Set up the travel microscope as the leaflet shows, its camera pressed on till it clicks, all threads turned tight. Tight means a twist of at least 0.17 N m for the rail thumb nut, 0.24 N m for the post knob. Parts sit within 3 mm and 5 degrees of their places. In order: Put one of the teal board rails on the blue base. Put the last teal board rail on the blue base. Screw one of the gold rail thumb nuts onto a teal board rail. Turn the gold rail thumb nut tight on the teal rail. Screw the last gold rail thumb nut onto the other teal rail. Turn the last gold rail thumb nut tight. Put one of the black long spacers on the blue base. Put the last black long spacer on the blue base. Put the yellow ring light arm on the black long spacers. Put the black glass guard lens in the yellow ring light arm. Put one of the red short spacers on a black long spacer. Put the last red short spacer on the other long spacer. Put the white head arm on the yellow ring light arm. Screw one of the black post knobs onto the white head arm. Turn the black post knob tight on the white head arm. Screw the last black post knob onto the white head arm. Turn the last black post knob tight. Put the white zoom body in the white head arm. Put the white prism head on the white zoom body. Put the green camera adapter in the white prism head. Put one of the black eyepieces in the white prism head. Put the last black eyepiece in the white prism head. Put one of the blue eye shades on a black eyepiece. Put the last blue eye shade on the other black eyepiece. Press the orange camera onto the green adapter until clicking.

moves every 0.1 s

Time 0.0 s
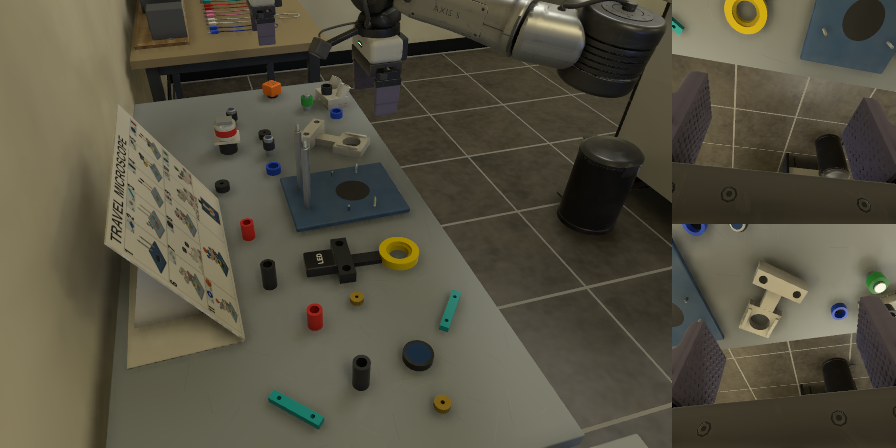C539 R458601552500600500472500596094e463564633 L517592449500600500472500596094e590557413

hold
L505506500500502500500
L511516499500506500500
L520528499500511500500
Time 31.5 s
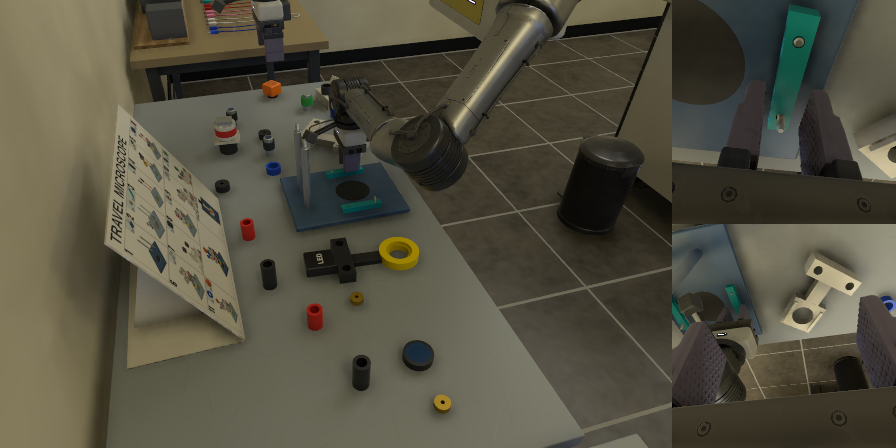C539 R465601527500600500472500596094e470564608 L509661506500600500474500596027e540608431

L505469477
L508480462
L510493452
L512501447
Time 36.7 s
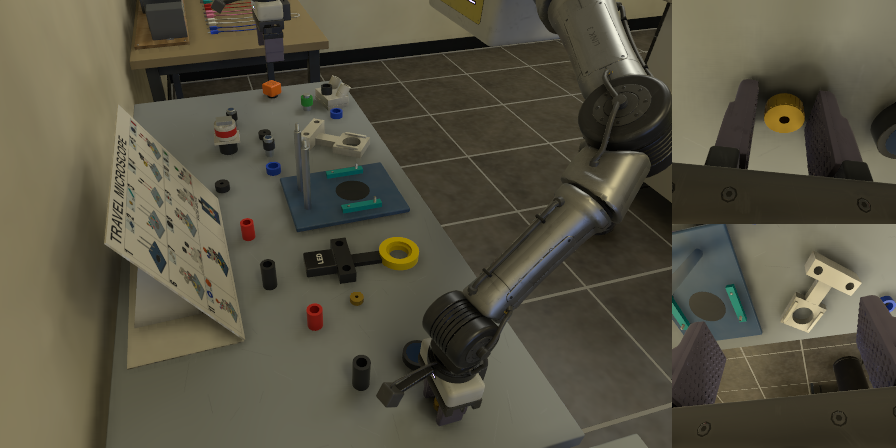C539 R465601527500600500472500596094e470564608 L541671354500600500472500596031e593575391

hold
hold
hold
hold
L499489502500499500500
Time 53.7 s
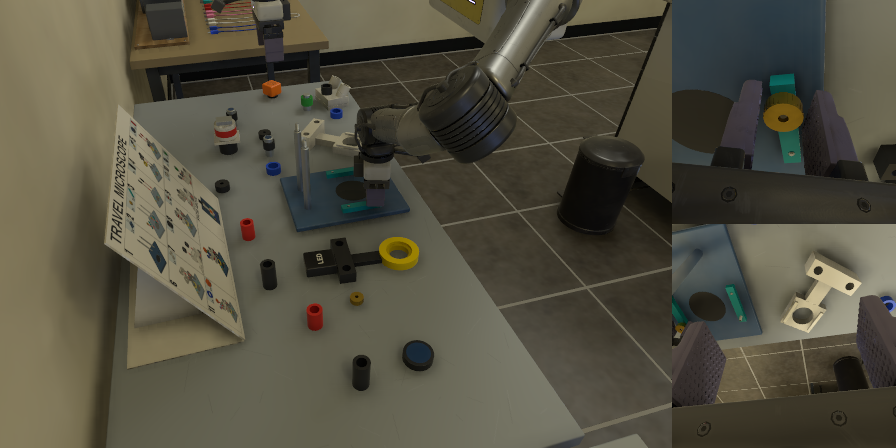C539 R465601527500600500472500596094e470564608 L522663474500600500507500400032e546578406

L500501500500446500500
L500500500500445500500
L500500500500446500500e513513498
L500500500500446500500
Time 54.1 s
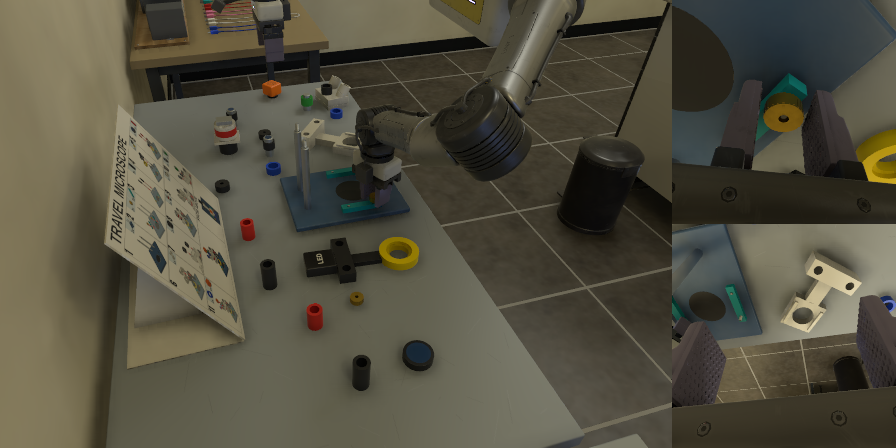C539 R465601527500600500472500596094e470564608 L522663474500600500575500434032e552584405

L500500500500446500500
L500500500500446500500
L500500500500446500500
L500501500500446500500
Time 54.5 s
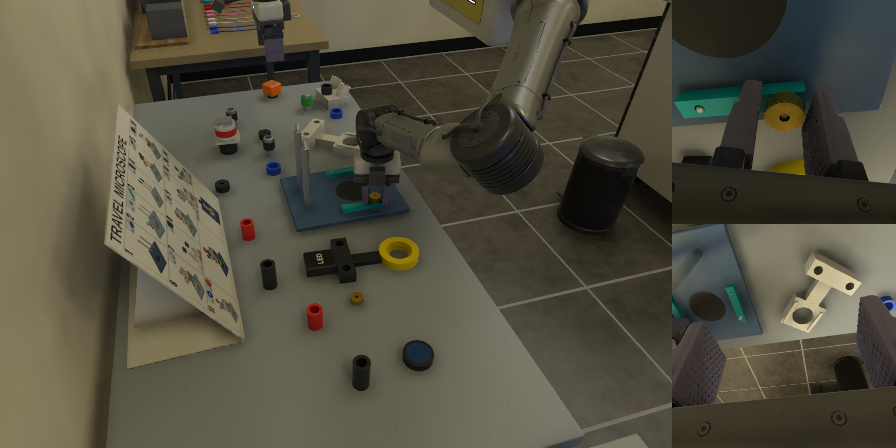C539 R465601527500600500472500596094e470564608 L522663474500600500600500507032e558590405

L500501500500446500500e511512502
L500500500500446500500
L500500500500446500500
L501500500500446500500
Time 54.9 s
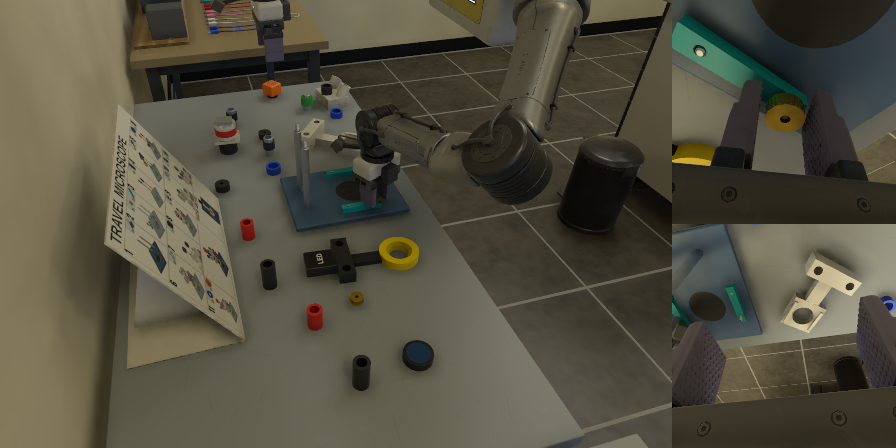C539 R465601527500600500472500596094e470564608 L522664474500600500566500576032e563596406

L500500500500446500500
L500500500500446500500e510512503
L500500500500446500500
L500500500500446500500
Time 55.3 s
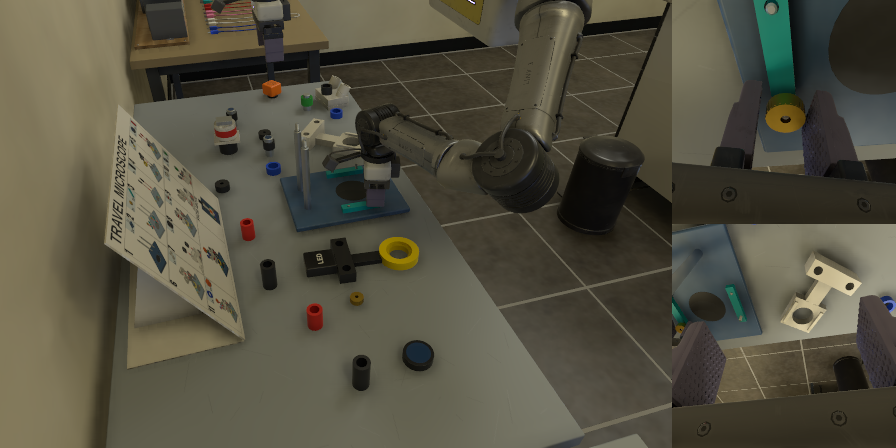C539 R465601527500600500472500596094e470564608 L522663474500600500503500600032e568602408

L500500500501446500500
L500500500500446500500
L500500500500446500500e511512507
L500500501500446500500
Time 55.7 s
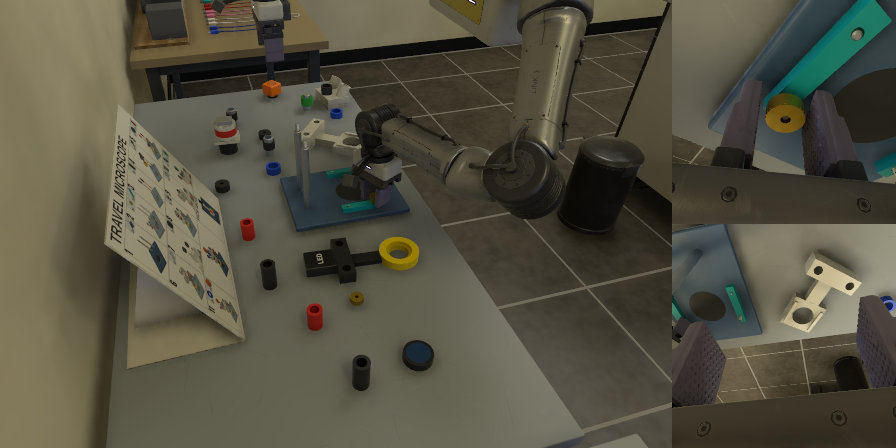C539 R465601527500600500472500596094e470564608 L522663474500600500425500566032e574608410

L499500500500446500500
L500501500500457500500
L501501500500478500500
L500500500
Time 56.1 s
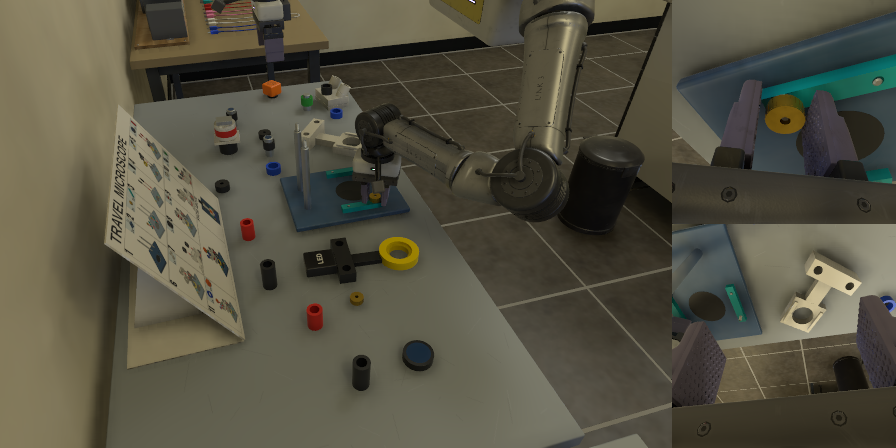C539 R465601527500600500472500596094e470564608 L522664474500600500402500522032e578612414

hold
hold
L500500501500501500488
hold
L500500500
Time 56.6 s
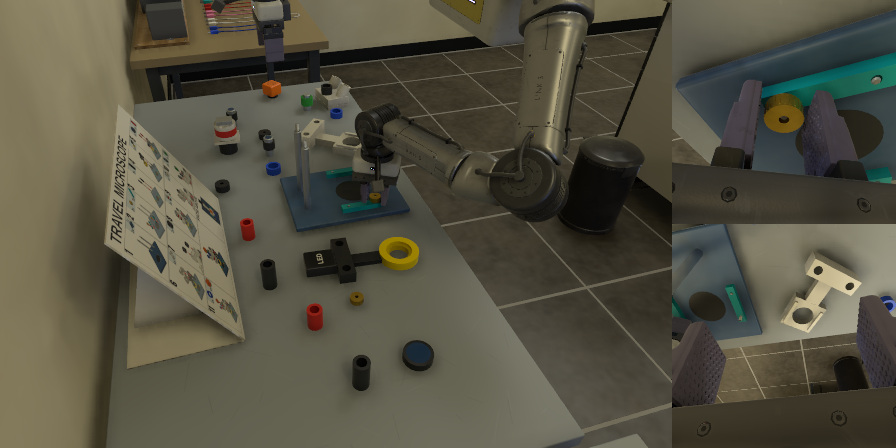C539 R465601527500600500472500596094e470564608 L522663474500600500403500523032e578612414

hold
hold
hold
L500500500500512500500
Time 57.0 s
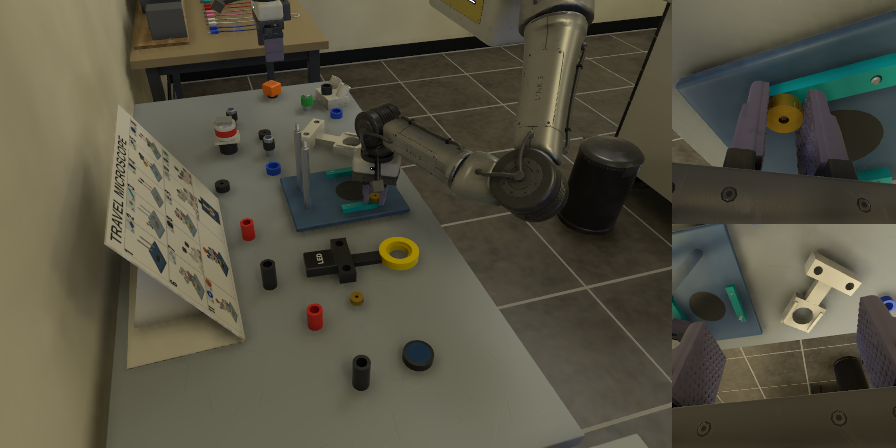C539 R465601527500600500472500596094e470564608 L522663474500600500403500523023e578612414

L500500500500534500500e490488492
L500500500500551500500
L500500500500557500500
L500500500500557500500
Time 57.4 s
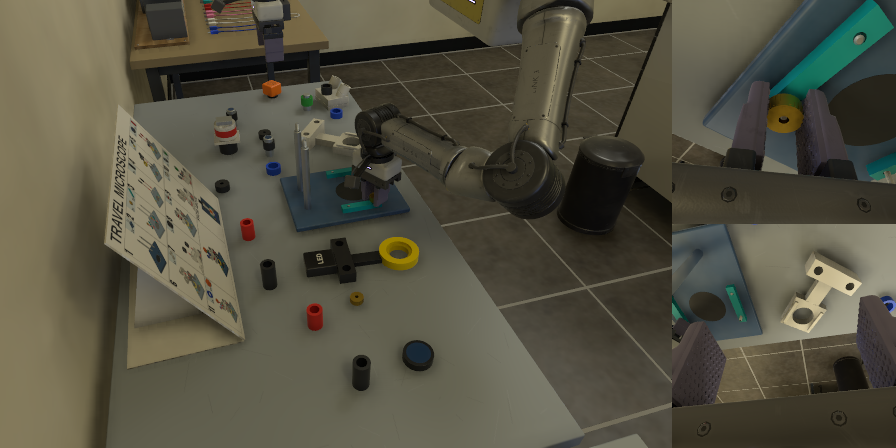C539 R465601527500600500472500596094e470564608 L522664474500600500435500576023e573607410

L500500500500557500500
L500500500500557500500e486484492
L500500500500557500500
L500500499500557501500
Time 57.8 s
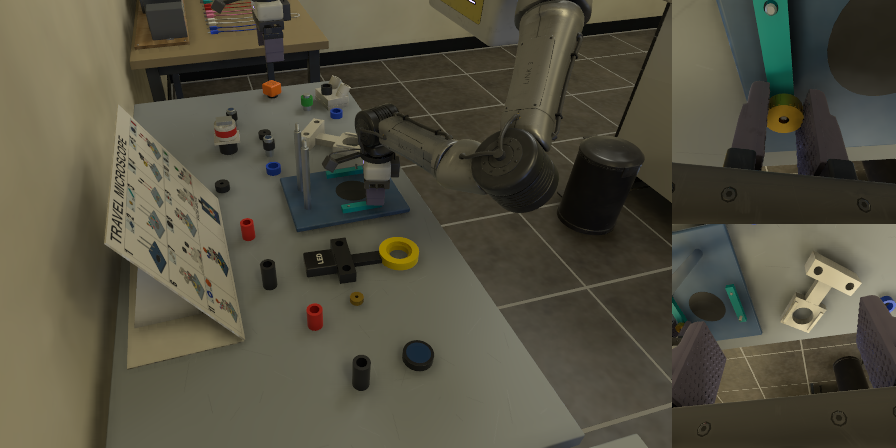C539 R465601527500600500472500596094e470564608 L522664474500600500512500599023e567601408

L500500499500557501500
L500500499500557500500e486484496
L500500499499558500500
L500500499499558500500
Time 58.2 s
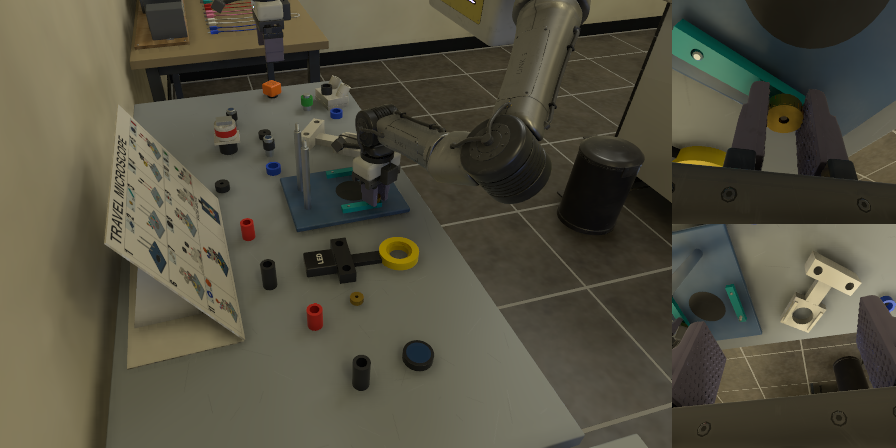C539 R465601527500600500472500596094e470564608 L522664474500600501581500558023e562595406

L500500499500557500500
L500500499500557500500
L500500499499557501500e485484499
L500500499499557501500
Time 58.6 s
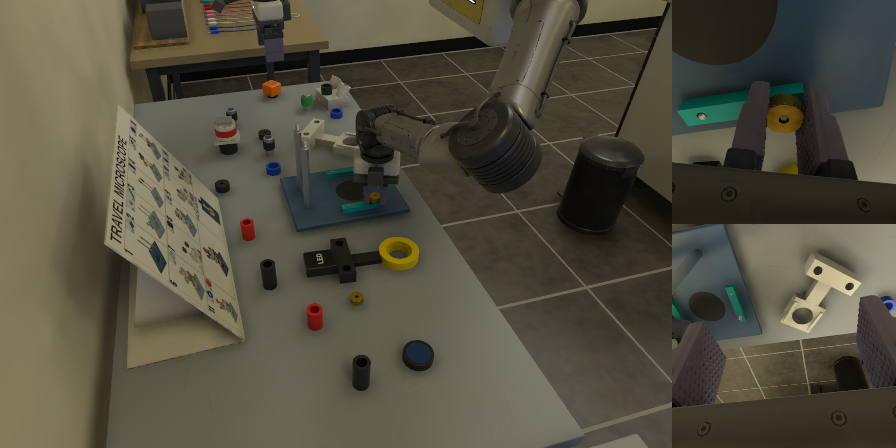C539 R465601527500600500472500596094e470564608 L522664474500600501598500480023e557589405

L500500499500557500500
L500500499500558500500
L500500499500558501500
L500500499500557501500
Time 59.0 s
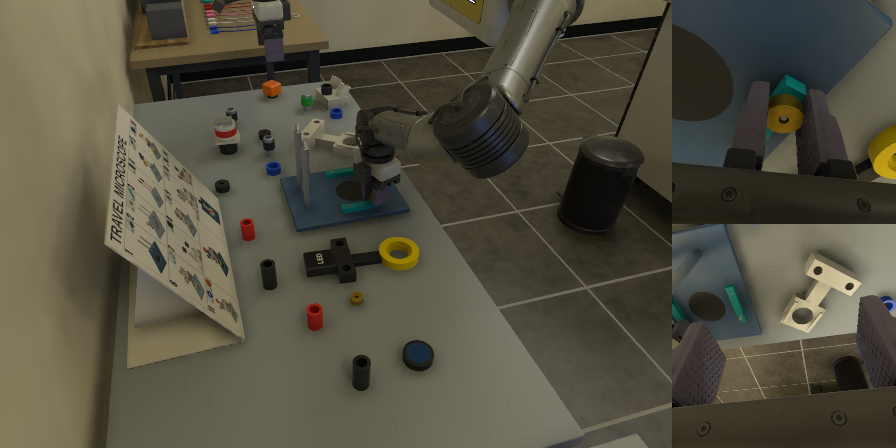C539 R465601527500600500472500596094e470564608 L522664474500600501551501414023e551583405

L500500499500557501500e482482504
L500500499499557500500
L500500499499558500500
L500500499500558501500
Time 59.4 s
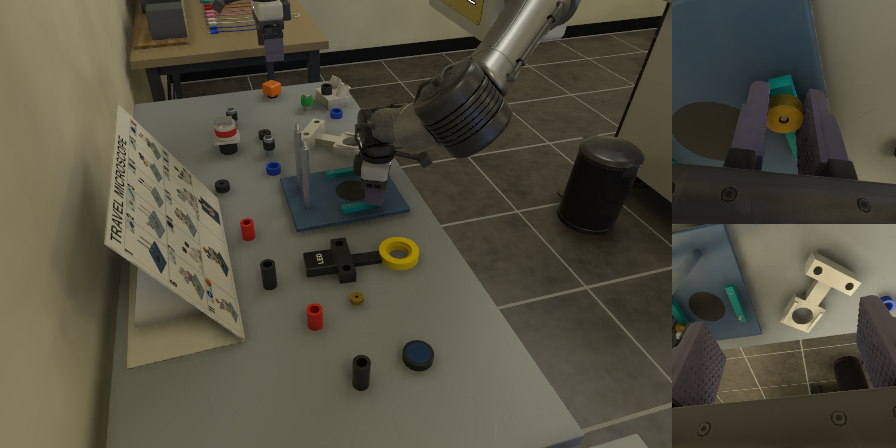C539 R465601527500600500472500596094e470564608 L522664474500600500471500404023e543575407

L500500500500557501500
L500500500499557500500
L500500500499557500500
L500500500500545500500
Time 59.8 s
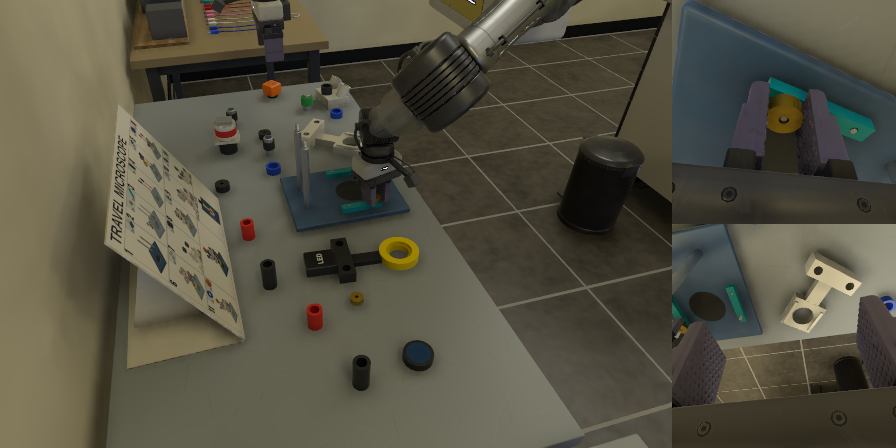C539 R465601527500600500472500596094e470564608 L522664474500600500410500457023e535567411

L500500500500523500500
hold
hold
L500500500500500500509
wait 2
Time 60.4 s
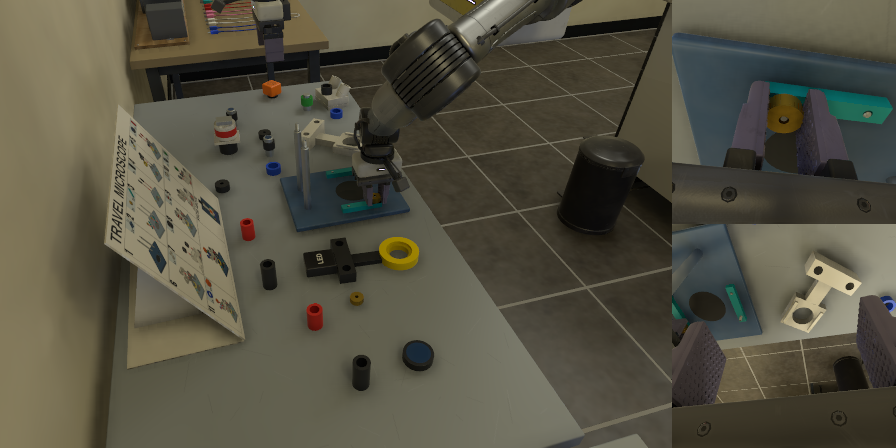C539 R465601527500600500472500596094e470564608 L522664474500600500403500476023e533565412

hold
hold
hold
L500500500500496500500
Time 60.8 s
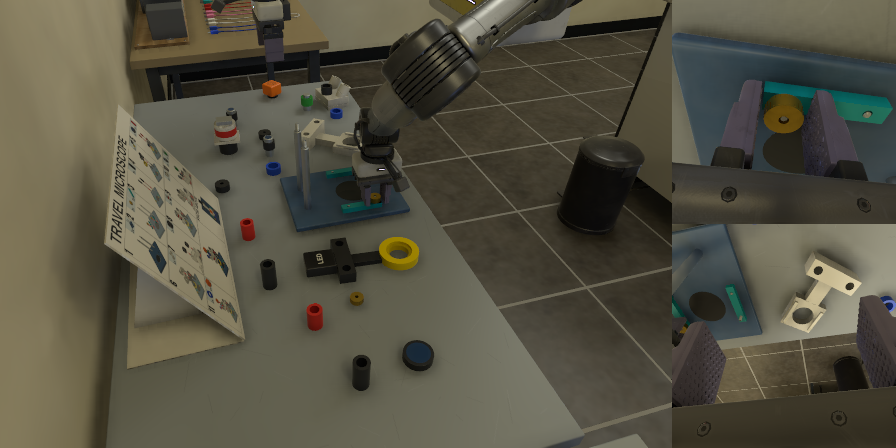C539 R465601527500600500472500596094e470564608 L522664474500600500403500476032e533565412

L500500500500478500500
L500500500500459500500
L501500500500448500500
L500500500500446500500
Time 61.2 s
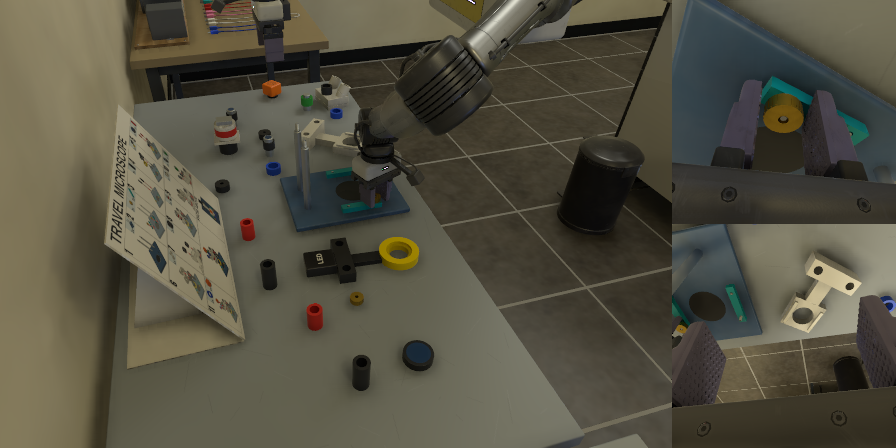C539 R465601527500600500472500596094e470564608 L522664474500600500426500433032e538570409

L500500500500446500500
L500500500500446500500
L500500500500446500500
L500500500500446500500
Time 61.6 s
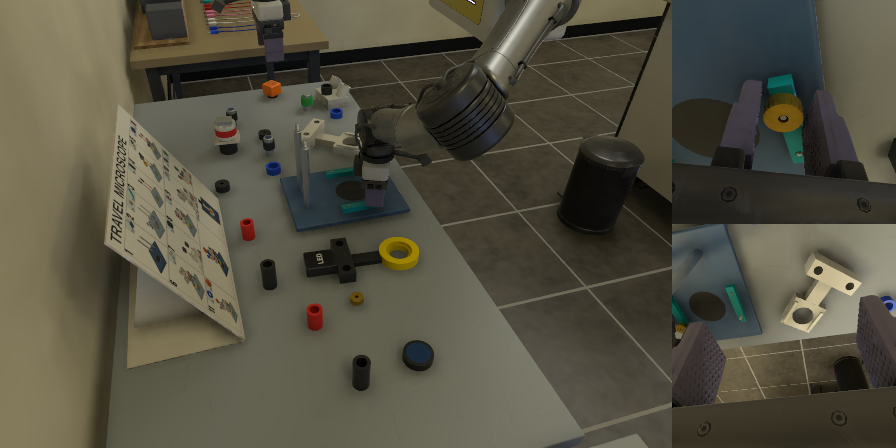C539 R465601527500600500472500596094e470564608 L522664474500600500485500401032e546578406

L500501500500446500500
L500501500500446500500
L500500500500446500500e513513498
L500500500500446500500
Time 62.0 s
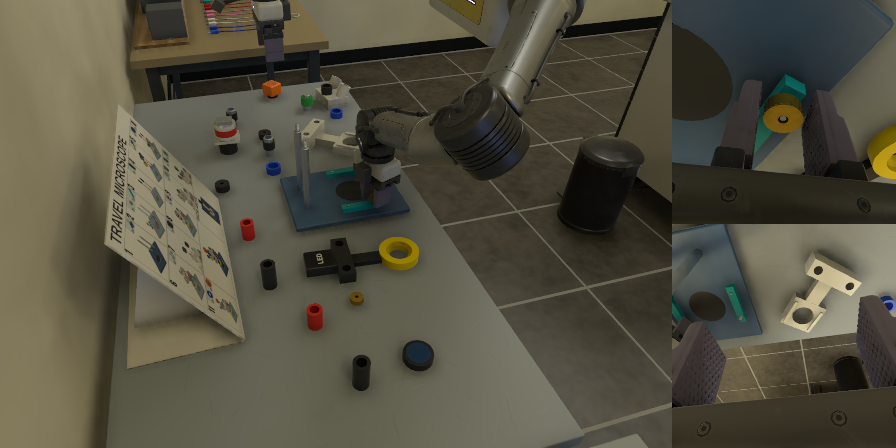C539 R465601527500600500472500596094e470564608 L522664474500600500567500426032e552584405

L500500500500446500500
L500500500500446500500
L500500500500446500500
L500500500500446500500
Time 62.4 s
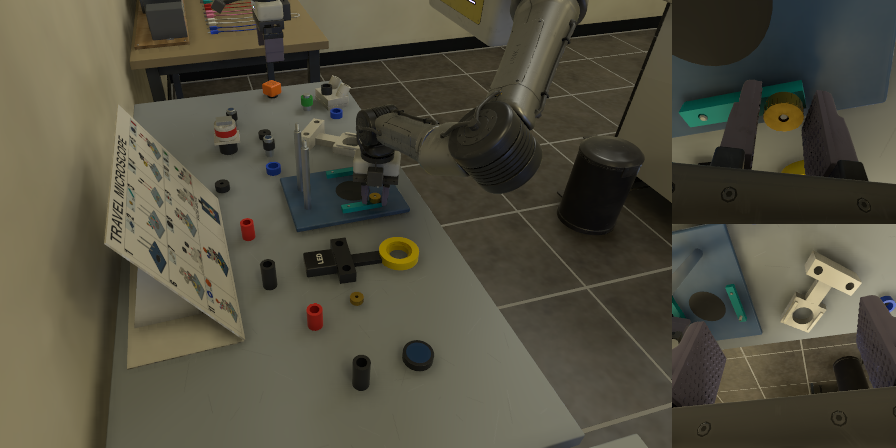C539 R465601527500600500472500596094e470564608 L522664474500600500600500495032e558591405

L500500500500446500500e511511501
L500500500500446500500
L500500500500446500500
L500501500500446500500
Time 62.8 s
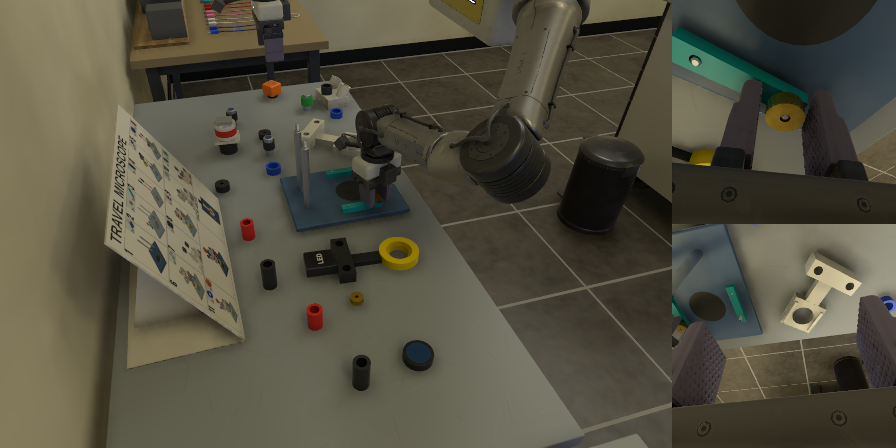C539 R465601527500600500472500596094e470564608 L522664474500600500580500560032e563596406

L500501500500446500500
L500500500501446500500e511512503
L500500500501446500500
L500500500500449500500
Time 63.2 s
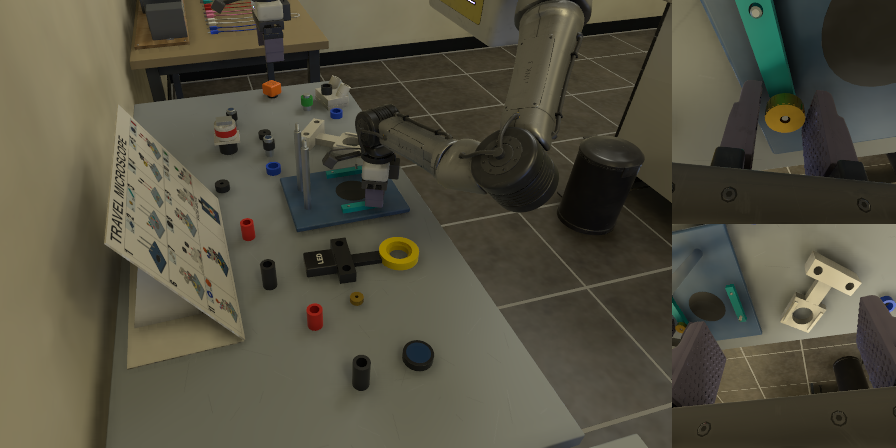C539 R465601527500600500472500596094e470564608 L522664474500600501505499600032e568602408

L500500500500467500500
hold
hold
L500500500
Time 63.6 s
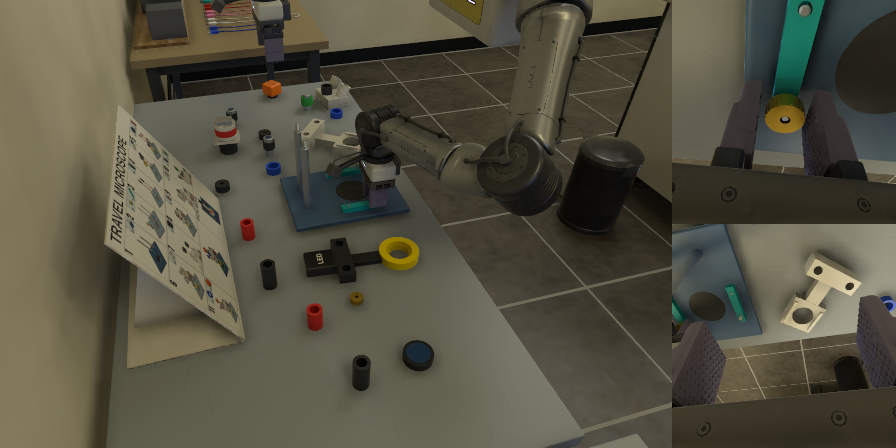C539 R465601527500600500472500596094e470564608 L522664474500600501476499597032e570604409

L500500500500500500488
hold
L500500500
hold
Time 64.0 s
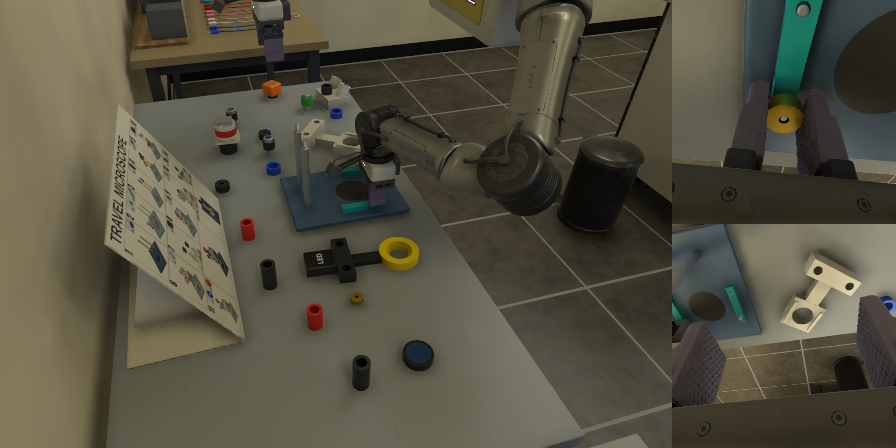C539 R465601527500600500472500596094e470564608 L522664474499600501476499597023e570604409

hold
hold
L500500499500504500500
L500500499500524500500
L500500499499545500500e488487496
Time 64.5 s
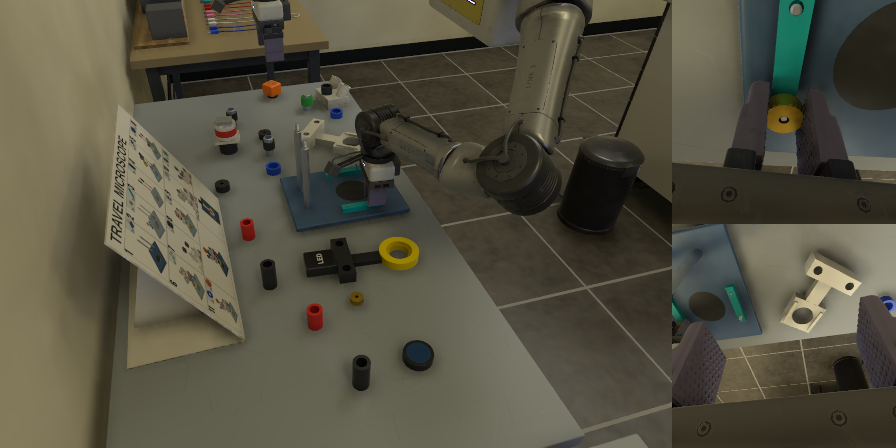C539 R465601527500600500472500596094e470564608 L522664474500600501489499599023e570603408

L500500499499555500500
L500500499500557500500
L500500499500558500500
L500500499500558500500e486484496
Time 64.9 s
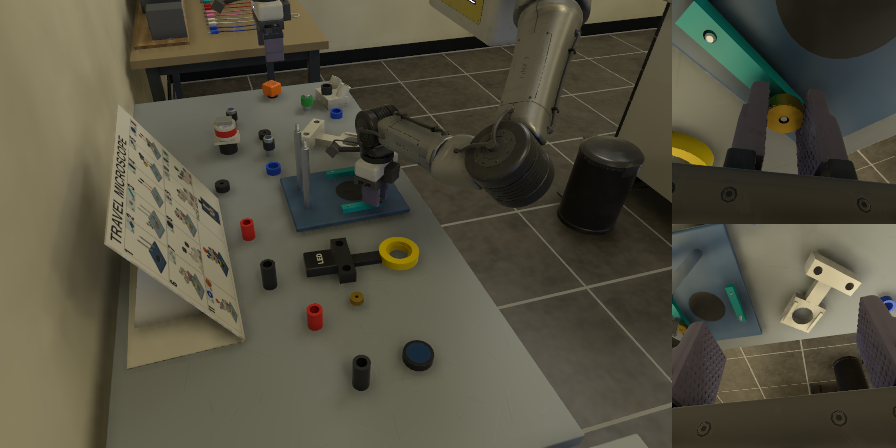C539 R465601527500600500472500596094e470564608 L522664474500600501565500576023e564597406

L500500499500558500500
L500500499500558501500
L500500499500558501500
L500500499499558501500
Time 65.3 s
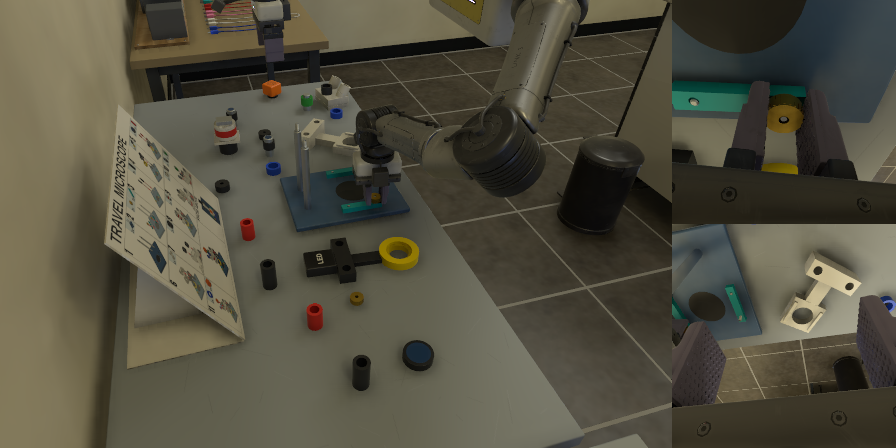C539 R465601527500600500472500596094e470564608 L522664474500600501600500503023e559591405

L500500499499558501500e484483499
L500500499499558500500
L500500499500558500500
L500500499500558500500
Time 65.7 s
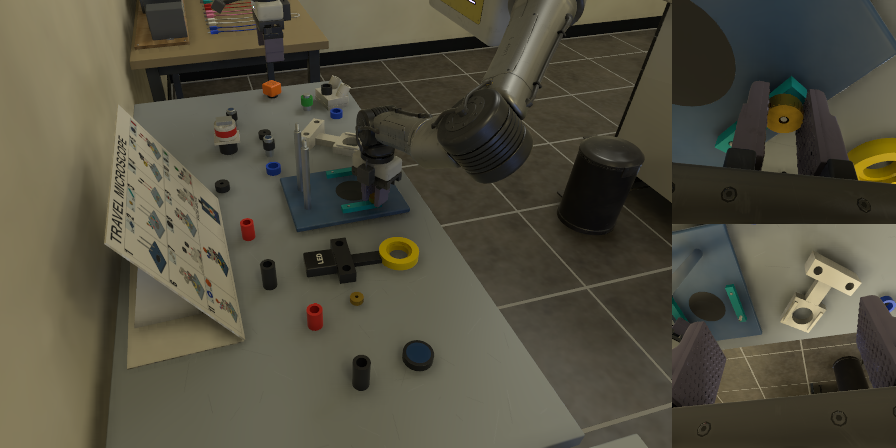C539 R465601527500600500472500596094e470564608 L522664474500600501569500428023e552585405

L500500499500558501500
L500500499500558501500
L500500499500558501500e481480505
L500500499499558500500
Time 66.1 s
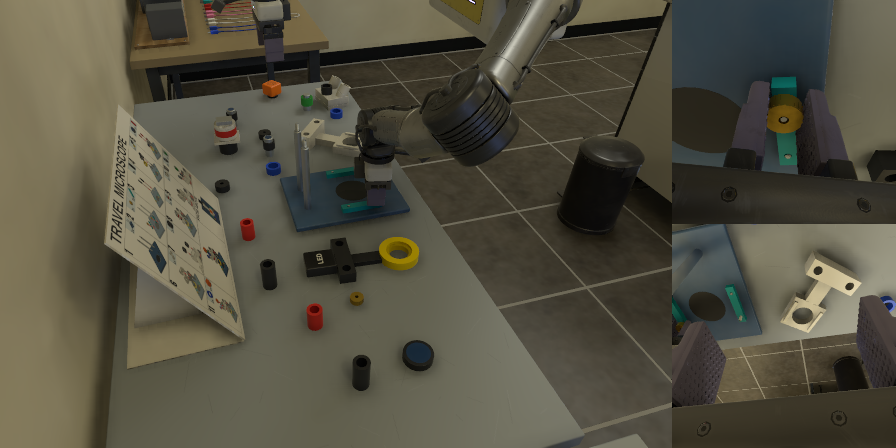C539 R465601527500600500472500596094e470564608 L522664474500600501503501400023e546577406

L500500499499558500500
L500500500500558500500
L500500500500558500500
L500500500500554501500
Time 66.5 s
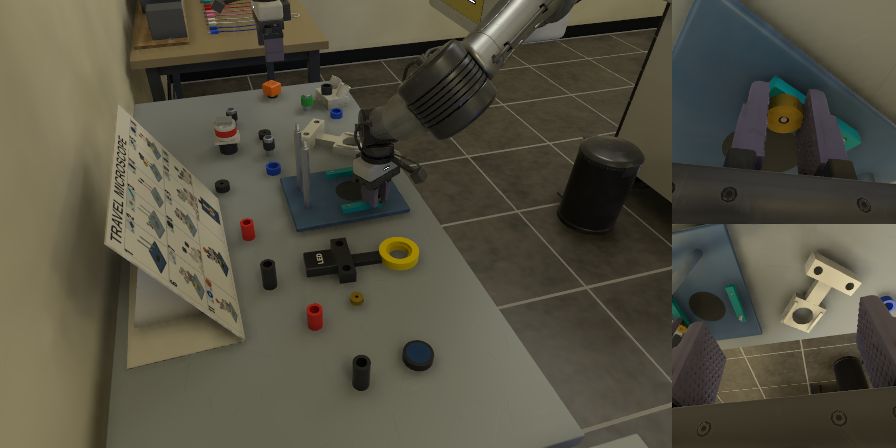C539 R465601527500600500472500596094e470564608 L522664474500600501421500439023e537569410

L500500500500535501500
hold
hold
L500500500500500500500
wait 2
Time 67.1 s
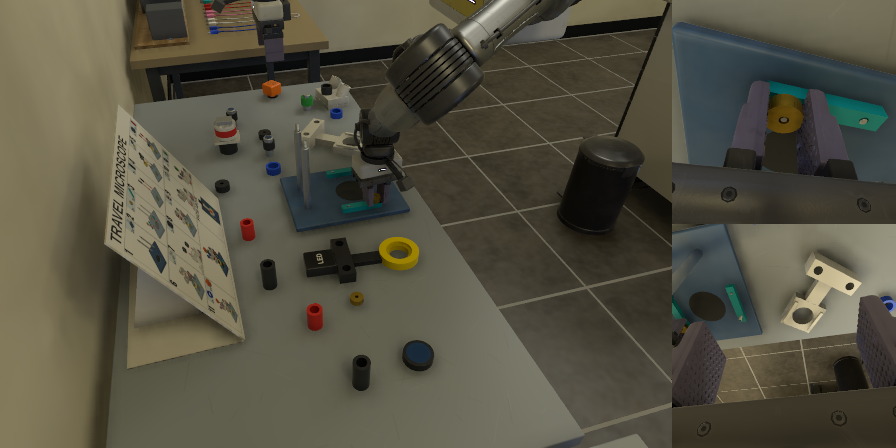C539 R465601527500600500472500596094e470564608 L522664474500600501406500466023e534566411

L500500500500500500509
hold
hold
hold
hold
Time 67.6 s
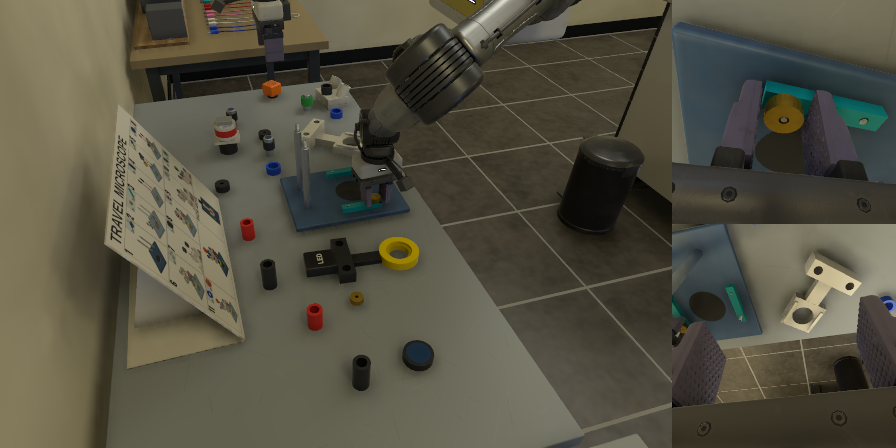C539 R465601527500600500472500596094e470564608 L522664474500600501406500466032e534566411

hold
L500500500500496500500
L500500500500478500500
L500500500500459500500
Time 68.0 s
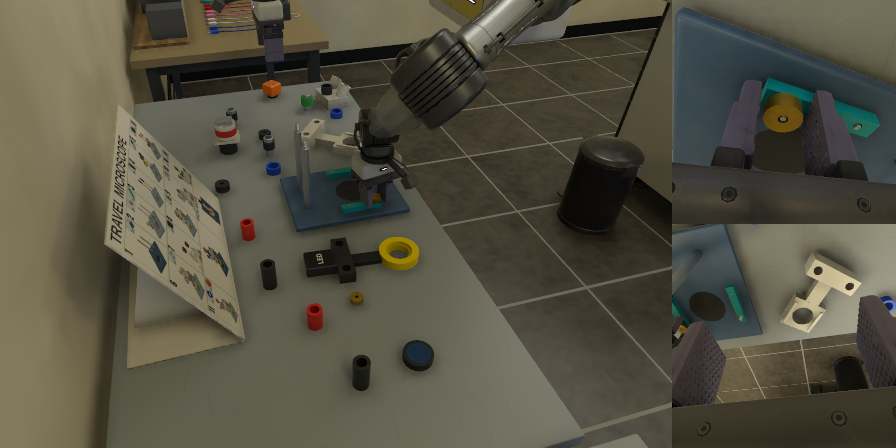C539 R465601527500600500472500596094e470564608 L522664474500600501411500455032e536567411

L501500500500448500500
L500500500500446500500
L500500500500446500500
L500500500500446500500
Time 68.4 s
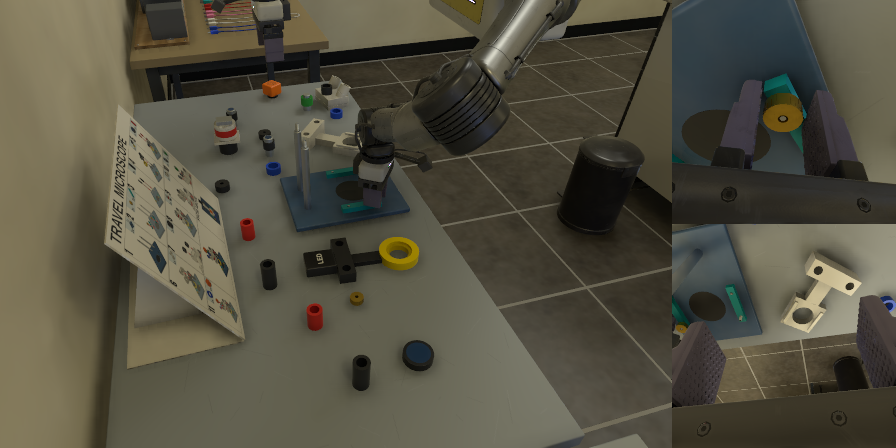C539 R465601527500600500472500596094e470564608 L522664474500600500476500403032e543575407

L500500500500446500500
L500500500500446500500
L500501500500446500500
L500501500500446500500
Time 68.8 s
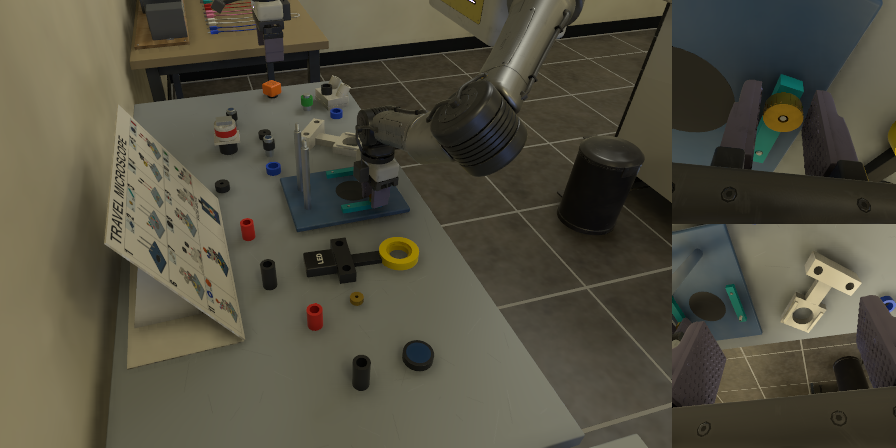C539 R465601527500600500472500596094e470564608 L522664474500600500543500410032e551582405

L500500500500446500500e513513498
L500500500501446500500
L500500500501446500500
L500500500500446500500
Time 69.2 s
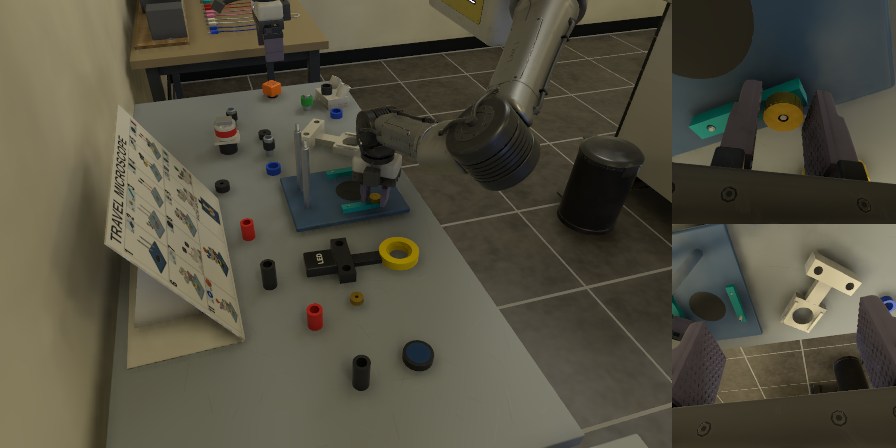C539 R465601527500600500472500596094e470564608 L522664474500600501597500476032e557588405

L500500500500446500500
L500500500500446500500e510512502
L500500500500446499500
L500500500500446500500
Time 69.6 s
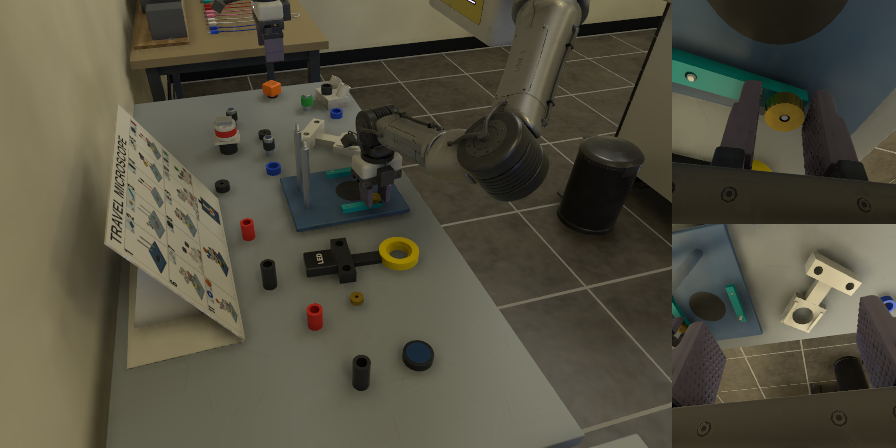C539 R465601527500600500472500596094e470564608 L522664474500600500590500543032e561594406

L500500500500446500500
L500501500500446500500
L500501500500446500500
L500500500500446500500e511512504
